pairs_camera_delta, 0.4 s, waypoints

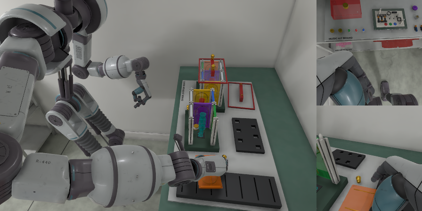R 192 230 829, 8 32 94, 100 -2 -8, 72, tips 22 -5 153, 21 121 154, 9 54 93. L -139 -2 1334, -58 80 15, -76 -46 -46, 0, tips 30 -55 100, 26 -60 154, 8 -54 93. Base. Camera 1635, -7 -75 -65

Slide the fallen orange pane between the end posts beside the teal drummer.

R: position x=+4 y=+10 z=+31 rotation rx=-0.7 ry=+0.9 rz=-0.3 grip=-1 thumb thumb_x=+0 thumb_y=+0 thumb_z=+0 index index_x=+0 index_y=+0 index_z=+0 middle middle_x=+0 middle_y=+0 middle_z=+0 | L: position x=+0 y=+0 z=+0 thumb thumb_x=+0 thumb_y=+0 thumb_z=+0 index index_x=+0 index_y=+1 index_z=+0 middle middle_x=+0 middle_y=+0 middle_z=+0 | base forward=+0 left=+0 turn_left=+0.0
